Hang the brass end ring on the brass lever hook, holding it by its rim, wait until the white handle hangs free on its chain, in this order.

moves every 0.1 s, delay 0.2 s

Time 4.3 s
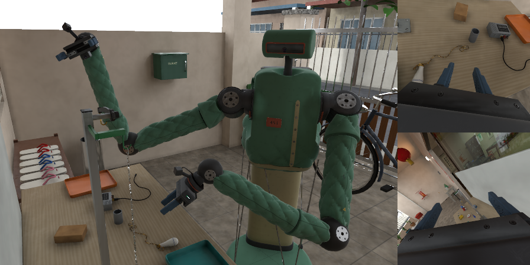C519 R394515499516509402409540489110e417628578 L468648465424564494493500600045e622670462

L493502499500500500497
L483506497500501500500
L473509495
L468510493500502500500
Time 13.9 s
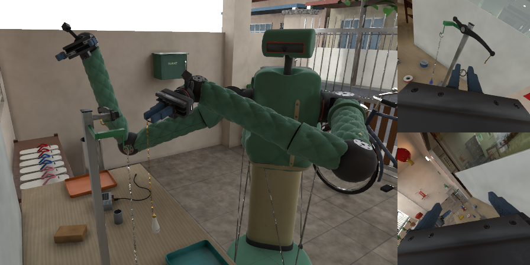C519 R393515499516509402409540489110e417628578 L462557437440524423420479556017e604578429

L474498501500499500500e480466512
L478498501500500500500e482471512
L481498501e484472512
L486498500e487476511
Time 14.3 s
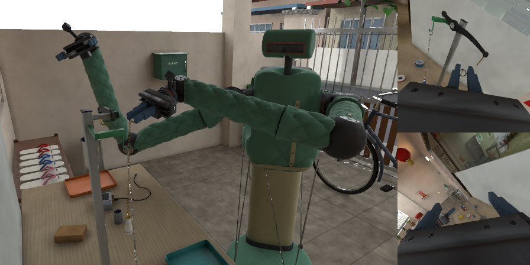C519 R393515500515509402409540489110e417628578 L452557437442524422418478554017e599565432

L491498501e489484509
L496498502e491490507
hold
hold
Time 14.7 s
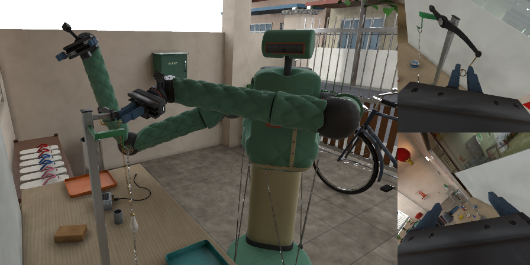C519 R393515499515509402409540489110e417628578 L445557437442524422419478554017e595553436

R502498501
hold
L501498501
hold
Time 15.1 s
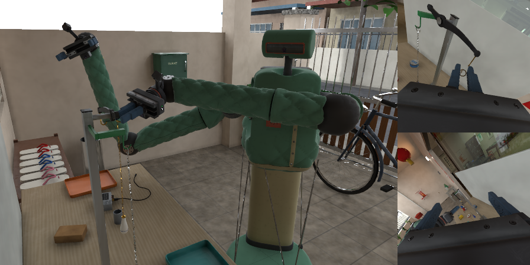C519 R394515499515509402409540489110e417628578 L444557437442524422419478554017e595551436

hold
hold
hold
hold
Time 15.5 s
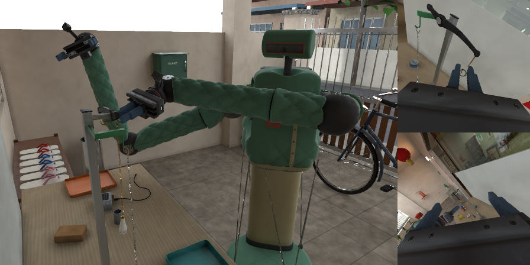C519 R393515499516509402409540489110e417628578 L444557437442524422419478554017e595551436

hold
hold
hold
hold
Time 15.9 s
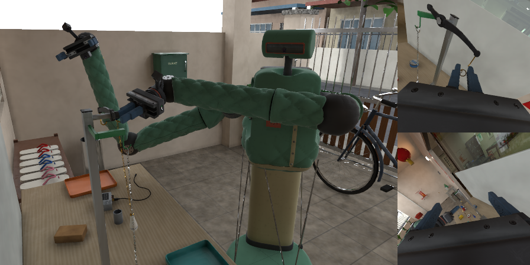C519 R394515499516509402409540489110e417628578 L444557437442524422419478554017e595551436

hold
hold
hold
hold
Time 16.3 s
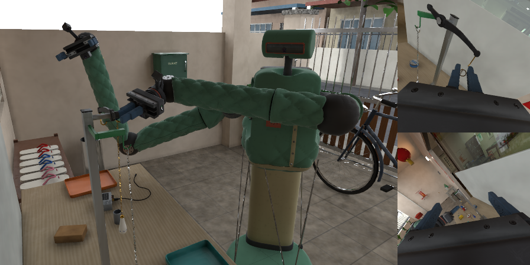C519 R394515499516509402409540489110e417628578 L444557437442524422419478554017e595551436

hold
hold
hold
hold
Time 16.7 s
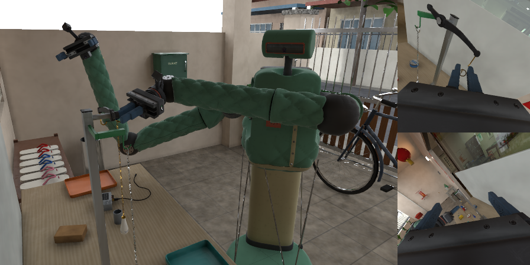C519 R394515499516509402409540489110e417628578 L444557437442524422419478554017e595551436

hold
hold
hold
hold
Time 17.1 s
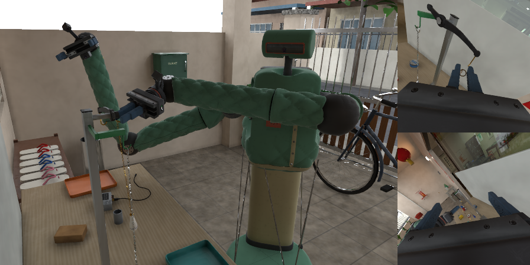C519 R394515499516509402409540489110e417628578 L444557437442524422419478554017e595551436

hold
hold
hold
hold
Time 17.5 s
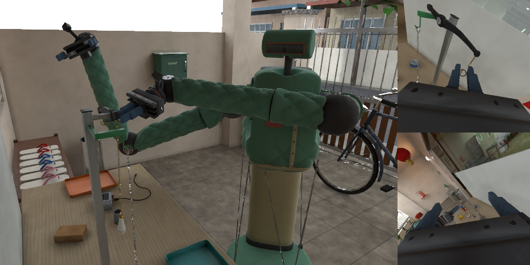C519 R394515499516509402409540489110e417628578 L444557437442524422419478554017e595551436

hold
hold
hold
hold
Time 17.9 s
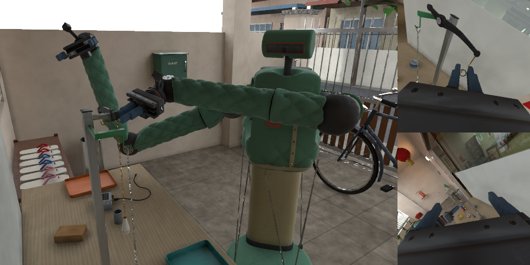C519 R394515499516509402409540489110e417628578 L444557437442524422419478554017e595551436

hold
hold
hold
hold
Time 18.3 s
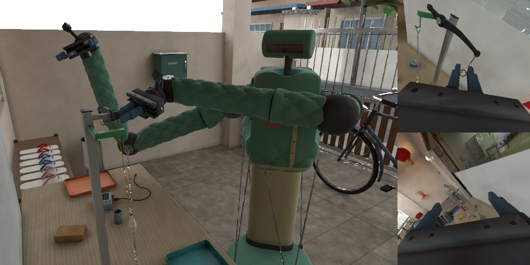C519 R394515499516509402409540489110e417628578 L444557437442524422419478554017e595551436

hold
hold
hold
hold
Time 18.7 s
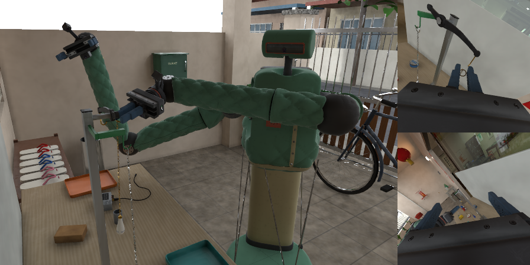C519 R394515499516509402409540489110e417628578 L444557437442524422419478554017e595551436

hold
hold
hold
hold
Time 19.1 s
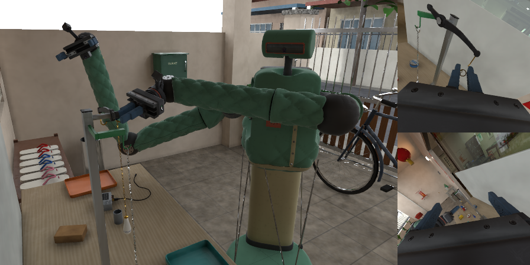C519 R394515499516509402409540489110e417628578 L444557437442524422419478554017e595551436

hold
hold
hold
hold
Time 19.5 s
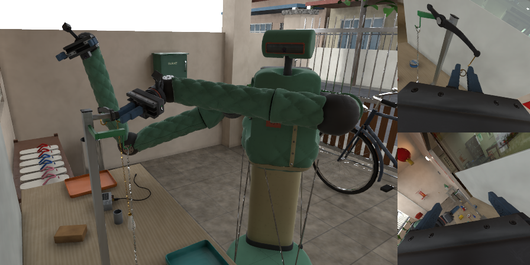C519 R394515499516509402409540489110e417628578 L444557437442524422419478554017e595551436

hold
hold
hold
hold
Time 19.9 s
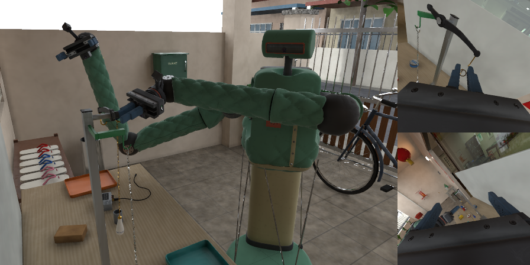C519 R394515499516509402409540489110e417628578 L444557437442524422419478554017e595551436

hold
hold
hold
hold
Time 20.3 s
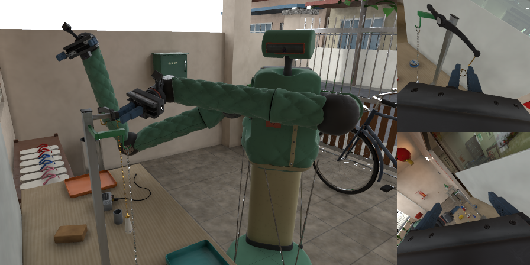C519 R394515499516509402409540489110e417628578 L444557437442524422419478554017e595551436

hold
L500496499e494497504
L497494497e493491506
L496492497e493488507
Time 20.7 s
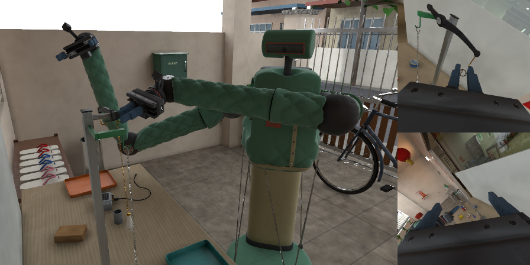C519 R394515499516509402409540489110e417628578 L444557437442524422419478554017e595551436

L496492498e492488508
L497492497e492488508
L497493496e492489508
L497496497e490491508
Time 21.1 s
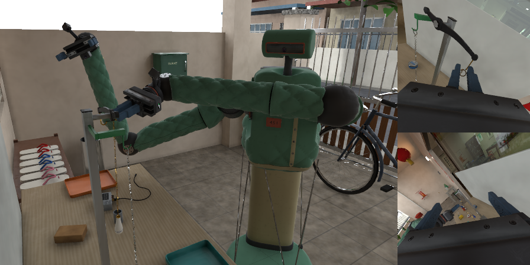C519 R393515499516509402409540489110e417628578 L442555435442524422419478554017e595545438

L496498498e490493508
L496500498e488499507
L495503498
L495505499
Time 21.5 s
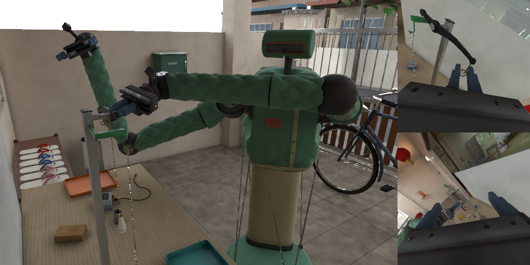C519 R394515499515509402409540489110e417628578 L439554433442524422419478554017e593538441

L496506499
L498504500
L501502501
L502500501
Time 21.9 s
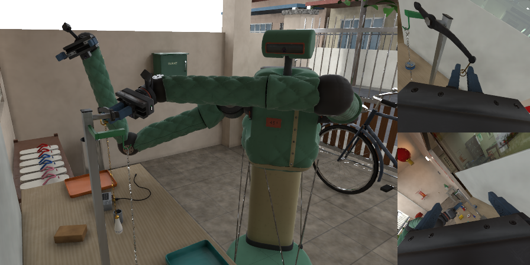C519 R393515499516509402409540489110e417628578 L437556432442524422419478554017e592540442

hold
hold
hold
hold
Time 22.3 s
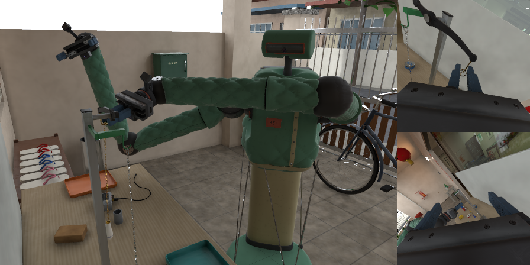C519 R394515499516509402409540489110e417628578 L437557432442524422419478554017e591541442

hold
hold
hold
hold
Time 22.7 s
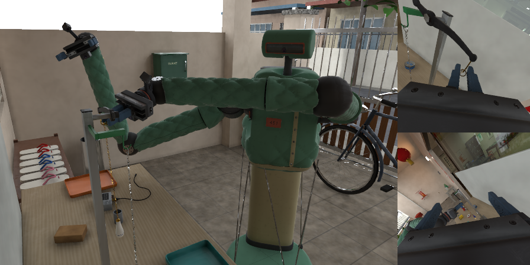C519 R393515499516509402409540489110e417628578 L436557432442524422419478554017e591541442

hold
hold
hold
hold
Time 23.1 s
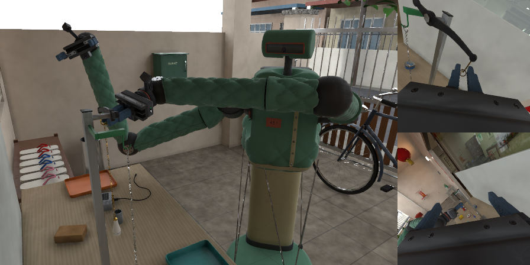C519 R394515499516509402409540489110e417628578 L437557432442524422419478554017e591541442

hold
hold
hold
hold
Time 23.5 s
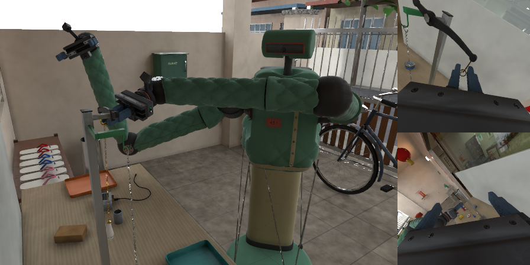C519 R394515499516509402409540489110e417628578 L437557432442524422419478554017e591541442

hold
hold
hold
hold
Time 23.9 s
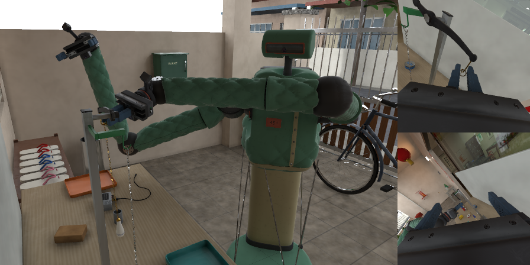C519 R394515499516509402409540489110e417628578 L437557432442524422419478554017e591541442

hold
hold
hold
hold
